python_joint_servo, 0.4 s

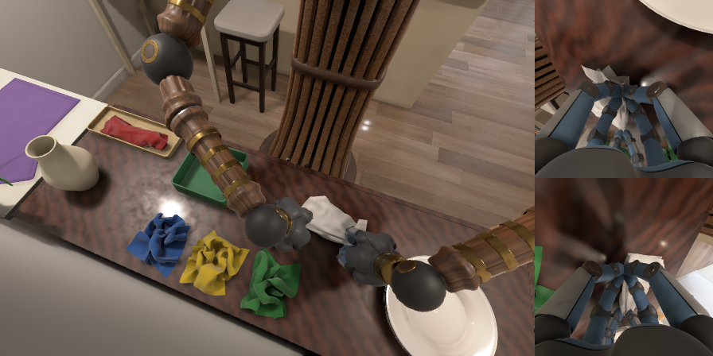R joints 21 55 -91 76 82 -84 -77, 572 52 31, -40 20 -90, -58 70 41, 3, tips 0 -11 178, 10 -1 178, 1 11 181, -10 -1 181. L joints 46 71 -114 84 98 -75 -95, 574 222 28, -40 -19 -90, 59 69 -41, 4, tips 0 11 177, 14 -2 177, 2 -12 177, -13 1 177. Torso joints 453. Base. Camera 818 41 745, -44 -15 -88, -36 93 2
right.servo_j([0.361, 0.962, -1.592, 1.327, 1.436, -1.464, -1.346])
right.gripper.move(0.003)
right.move_thumb(0.000, -0.011, 0.178)
right.move_index(0.010, -0.001, 0.178)
right.move_middle(0.001, 0.011, 0.181)
right.move_ring(-0.010, -0.001, 0.181)
left.servo_j([0.801, 1.242, -1.994, 1.469, 1.702, -1.313, -1.667])
left.gripper.move(0.004)
left.move_thumb(0.000, 0.011, 0.177)
left.move_index(0.014, -0.002, 0.177)
left.move_middle(0.002, -0.012, 0.177)
left.move_ring(-0.013, 0.001, 0.177)
torso.move(0.453)
base.move(0.000, 0.000, 0.000)

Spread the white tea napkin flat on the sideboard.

right.servo_j([0.363, 0.962, -1.592, 1.327, 1.436, -1.466, -1.347])
right.gripper.move(0.030)
right.move_thumb(0.000, -0.026, 0.179)
right.move_index(0.025, 0.000, 0.179)
right.move_middle(0.000, 0.026, 0.179)
right.move_ring(-0.026, 0.000, 0.179)
left.servo_j([0.801, 1.241, -1.993, 1.465, 1.703, -1.314, -1.670])
left.gripper.move(0.029)
left.move_thumb(0.000, 0.026, 0.179)
left.move_index(0.026, 0.000, 0.179)
left.move_middle(0.000, -0.026, 0.179)
left.move_ring(-0.026, 0.000, 0.179)
